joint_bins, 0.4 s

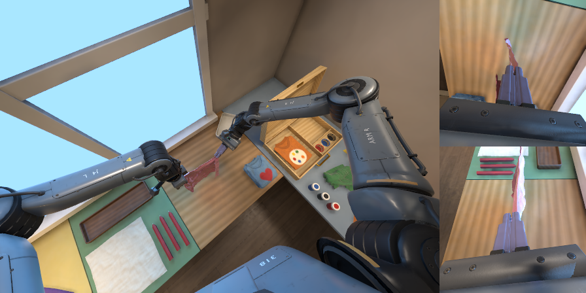R joints 85 41 -127 88 -20 42 -147, 447 -122 278, -25 74 -62, 92 38 9, 2. L joints 88 22 -110 107 -70 -8 97, 400 83 290, 0 0 -100, 97 23 0, 2. Torso joints 635. Base. Head -25 67. Camera 213 -24 965, 36 -17 -92, -42 -91 0

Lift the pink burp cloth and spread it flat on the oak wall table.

122 122 129 115 130 126 130 0 127 124 128 115 130 131 120 0 128 128 128 128 128 128
